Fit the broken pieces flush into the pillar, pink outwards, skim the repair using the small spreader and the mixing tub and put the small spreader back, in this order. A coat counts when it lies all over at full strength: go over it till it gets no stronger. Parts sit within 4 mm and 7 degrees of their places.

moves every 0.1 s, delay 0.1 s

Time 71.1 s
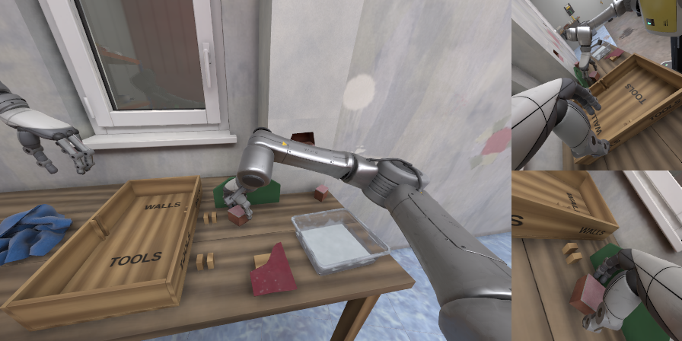C527 R486592361515598513435500576069t512509634i525594636m507593635r489544571e582552334 L378547349500600500401500490056t513485634i525413636m507413635r489457571e358517267

Rt501504500i500497500m500495500
Rt501504500i500497500m500495500
Rt501504500i500497500m500495500
Rt501504500i500496500m500495500
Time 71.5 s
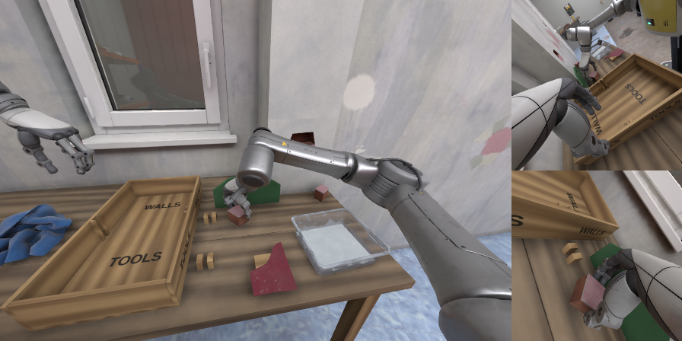C527 R486592361515598513435500576059t513514634i525591636m507587636r489544571e582552334 L378547349500600500401500490056t513485634i525413636m507413635r489457571e358517267

Rt501504500i500496500m500495500
Rt501504501i500496500m500495500
Ri500495500m500495500
Rt500499500i500495500m500500499
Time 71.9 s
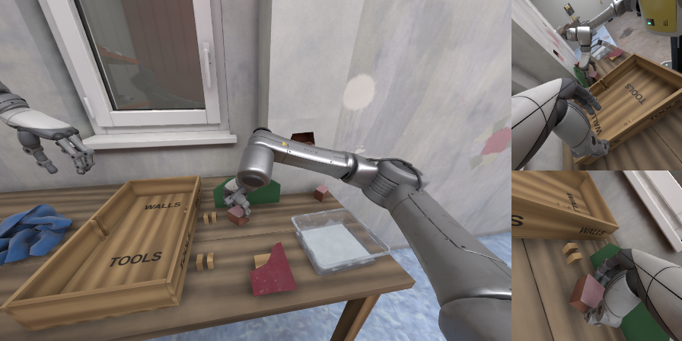C527 R486592361515598513435500576050t513518634i525586636m507582636r489544571e582552334 L378547349500600500401500490056t513485634i525413636m507413635r489457571e358517267

Ri500495499
Ri500494499
Ri500494500
Rt501513498i500494499m500495499r500500499
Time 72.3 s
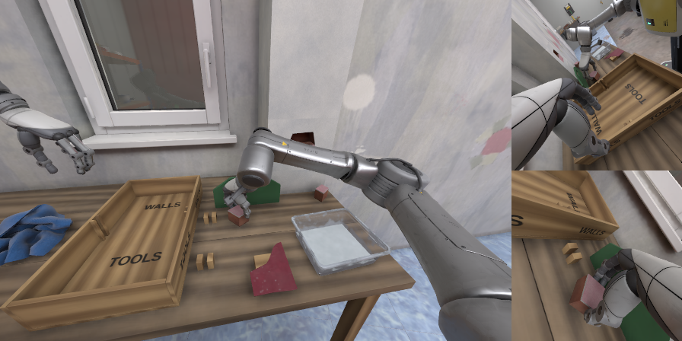C527 R486592361515598513435500576049t513516634i525581635m507582635r489544571e582552334 L378547349500600500401500490056t513485634i525413636m507413635r489457571e358517267

Rt502527495i499489498m500488498r500500497
Rt504538490i498484496m499484496
R501497500t503536490r500500497
R501486500t503537489i498481495m499483494r500500497
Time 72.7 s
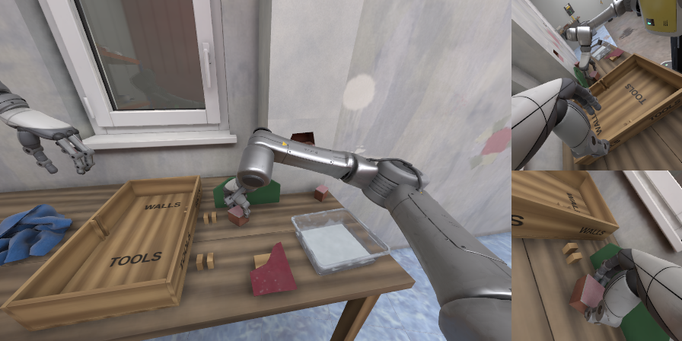C527 R486592361515598513435500576044t514520634i525579635m507580635r489544568e582552334 L378547349500600500401500490056t513485634i525413636m507413635r489457571e358517267

R501471499t503536489r500500497
R501457499t503536489r500500497
R503449499501502501500t503536489r500501497
R506456500505508503500t503536489r500501497e499480498
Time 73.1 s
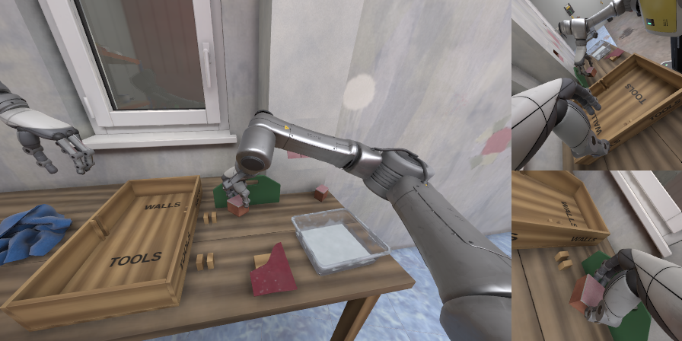C528 R486579361515598513435500576044t514520634i525579635m507580635r489544565e581546334 L378547349500600500401500490056t513485634i525413636m507413635r489457571e358517266

R509469501508513504500t503536489r500501497e501486498
R511483501508515505500t503536489e501491498
R511491501509516506500t503536489r500501498e503493498
R511495500509516507500t503536489
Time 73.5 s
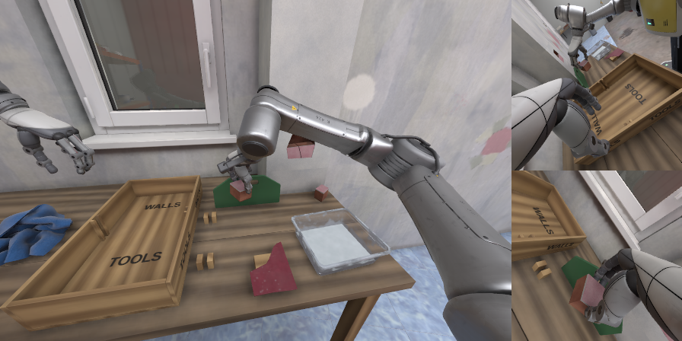C527 R489568362512597520448489585044t514520634i525579635m507580635r489545562e582539333 L378547349500600500401500490056t513485634i525413636m507413635r489457571e358517267

R511494500509516507500t503536489r500502499
R511495500508516507500t503536489
R510495501508516507500t503536489
R510495501508515508500t502536489e499489498
